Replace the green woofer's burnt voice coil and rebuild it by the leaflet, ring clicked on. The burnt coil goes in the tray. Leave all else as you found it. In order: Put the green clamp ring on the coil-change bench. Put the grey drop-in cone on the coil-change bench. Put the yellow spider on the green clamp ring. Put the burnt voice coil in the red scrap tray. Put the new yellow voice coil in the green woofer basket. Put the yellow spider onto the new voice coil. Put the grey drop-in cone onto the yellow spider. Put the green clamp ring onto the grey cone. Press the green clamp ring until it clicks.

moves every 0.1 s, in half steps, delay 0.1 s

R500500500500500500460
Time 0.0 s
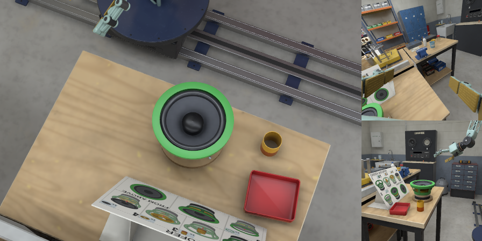C570 R431835440442549435445535576176e470685541

R510508493500502496460
R523520482497508490460
R540534469497514482500
R555546458496518476460
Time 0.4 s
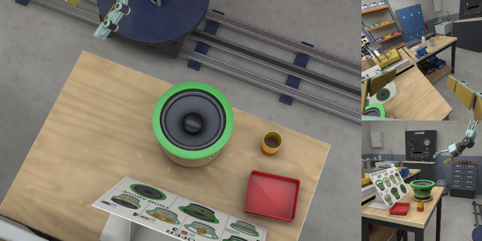C570 R434837438442551437450539577159e472686539

R567550455496518472460
R577550457496518470460
R584544462496518470460
R590540466496518468460
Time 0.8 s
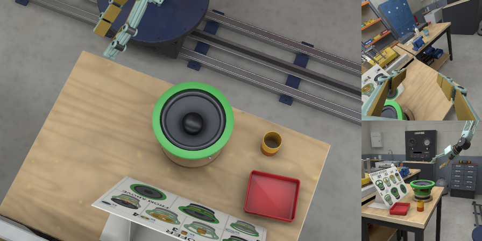C570 R449848429444560444471549582101e479691529

R594536470496516468460
R597532477496514468460
R601526481496514468466
R603520485496514468500
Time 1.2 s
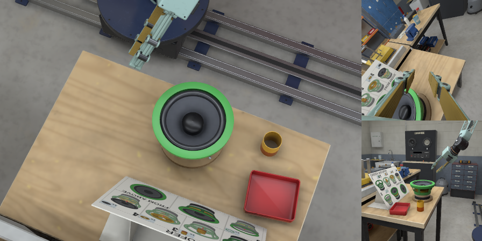C570 R472856422451571450497556583037e490696523

R607516489496512468500
R606510493498510470500
R606506497498510472500
R608502499498510472500
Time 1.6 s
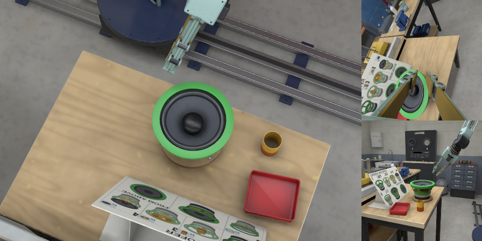C570 R492859421459578452514557581031e495697523

R606508499498510472500
R600514495498510470500
R575524487498508472500
R543530485499506478500
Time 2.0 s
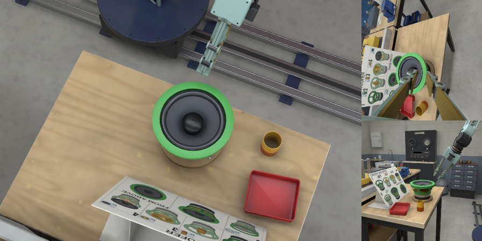C570 R514861420470583454532555577031e502699524

R515528485499504484500
R499518490
R496508496500498494500
hold
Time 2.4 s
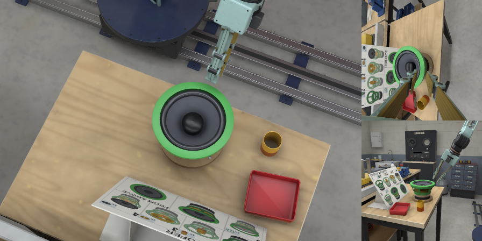C570 R518866417475585454539552576031e503701520

hold
R500504498
R497520490
R497538484
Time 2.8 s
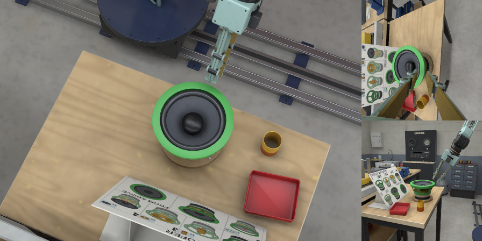C570 R517868417476586454539552576031e503702518

R495542480
R491534483500500500500
R491528487
R493524488
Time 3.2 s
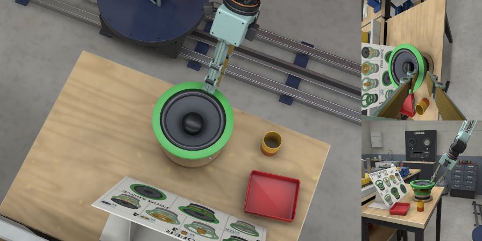C570 R516876413476586455540551576031e504707512

R498516494
R500510498
hold
hold
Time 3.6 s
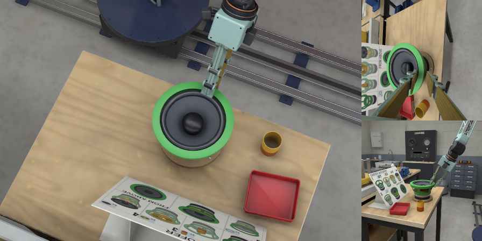C570 R515878412476586454539552576032e505708510

R500504500500500500468
hold
hold
hold
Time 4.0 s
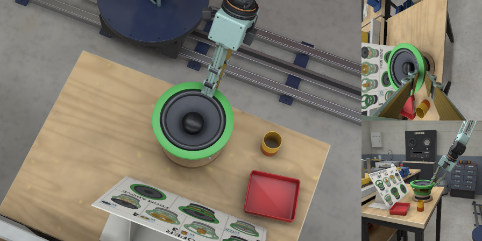C570 R515877412476585453539553575022e505708510

R502506502
R502502502
R500496500
R500492500
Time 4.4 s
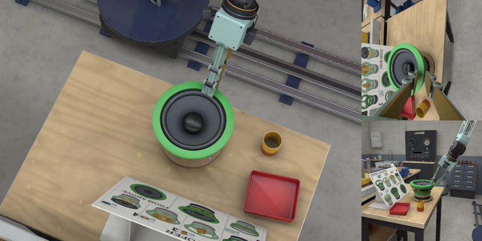C570 R515877412476585453540553575022e505708510

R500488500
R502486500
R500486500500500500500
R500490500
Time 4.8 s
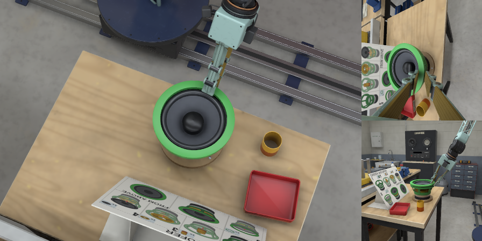C570 R516875412476586454540551576022e504707512

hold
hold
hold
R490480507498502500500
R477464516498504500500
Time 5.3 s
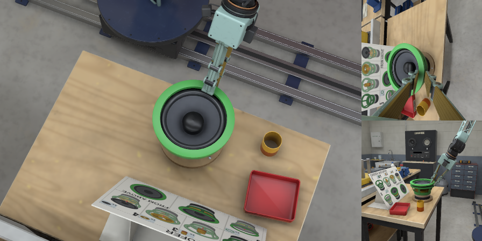C570 R515874412476586455540551576022e503705513

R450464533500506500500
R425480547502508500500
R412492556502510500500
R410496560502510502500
